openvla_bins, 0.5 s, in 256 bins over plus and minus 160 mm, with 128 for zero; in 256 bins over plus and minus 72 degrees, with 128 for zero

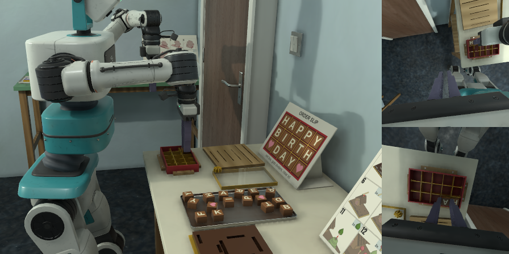R -17 71 1382, -2 94 33, -20 -32 93, 26. L -147 -151 1487, -1 94 33, 20 32 -92, 14. Base. Camera 562, 2 -95 -33

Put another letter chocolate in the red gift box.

128 132 129 128 128 128 82 128 128 128 128 128 128 27 128 128 128
